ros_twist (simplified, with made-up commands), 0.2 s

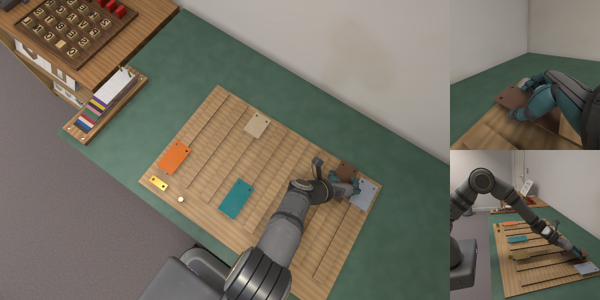R 646 -95 892, 72 4 -69, 15 -98 10, 49, tips 13 8 105, 18 66 105, 3 74 106. Base. Camera 247 91 1702, 30 17 -94, 58 -81 4

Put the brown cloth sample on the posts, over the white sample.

twist: {linear: {x: -0.008, y: 0.011, z: 0.234}, angular: {x: 0.00, y: 0.00, z: 0.00}}
gripper: {position: 0.034}
thumb: {thumb_x: 0.000, thumb_y: 0.000, thumb_z: 0.000}
index: {index_x: 0.000, index_y: 0.000, index_z: 0.000}
middle: {middle_x: 0.004, middle_y: -0.001, middle_z: -0.005}
cmd_vel: {linear: {x: 0.000, y: 0.000}, angular: {z: 0.00}}
